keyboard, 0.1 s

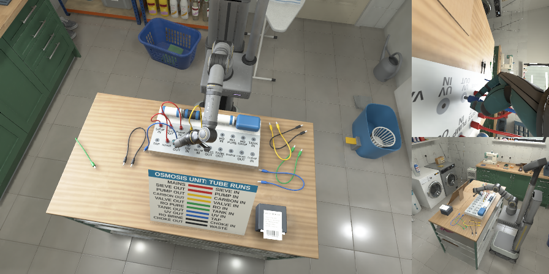R -115 1114 542, -28 79 55, -90 -1 -44, 3, tips 13 28 104, 13 49 106, 6 38 53. Base. Camera 1191, 2 89 45, 100 -2 0

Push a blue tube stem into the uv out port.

> a1 f2 x3 thumb 0 2 -1 index 0 -2 -1
